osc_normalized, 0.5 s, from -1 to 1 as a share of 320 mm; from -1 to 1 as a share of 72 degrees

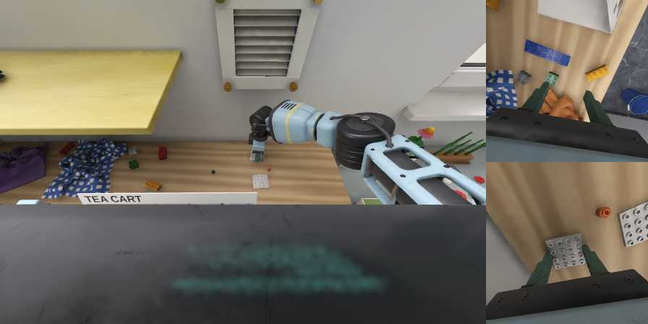R 556 -68 19, 0 0 -100, -99 13 0, 57. L 199 518 125, 0 0 -100, -100 0 0, 67. Base. Head 0 57. Camera 117 0 622, 55 0 -84, 0 -100 0

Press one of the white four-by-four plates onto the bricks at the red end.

[-0.026, -0.004, 0.054, 0.000, 0.000, 0.000, 0.24, 0.000, 0.000, 0.000, 0.000, 0.000, 0.000, -0.21, 0.000, 0.000, 0.000, 0.000, 0.000]
